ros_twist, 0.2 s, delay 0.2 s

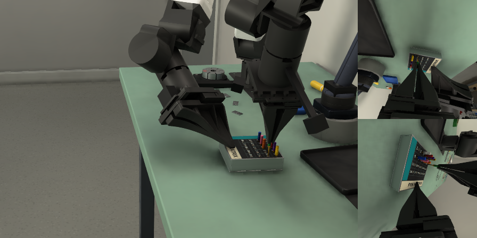R 238 82 34, -28 78 -56, -42 43 80, 0. L 185 129 63, -3 -37 -93, 100 -8 -1, 4. Camera 487 815 397, -20 -90 -39, -98 20 3

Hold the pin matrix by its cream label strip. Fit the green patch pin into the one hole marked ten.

right_twist: {linear: {x: 0.000, y: 0.000, z: 0.000}, angular: {x: 0.00, y: 0.00, z: 0.00}}
right_gripper: {position: 0.000}
left_twist: {linear: {x: 0.000, y: 0.000, z: -0.032}, angular: {x: 0.00, y: 0.00, z: 0.00}}
left_gripper: {position: 0.000}
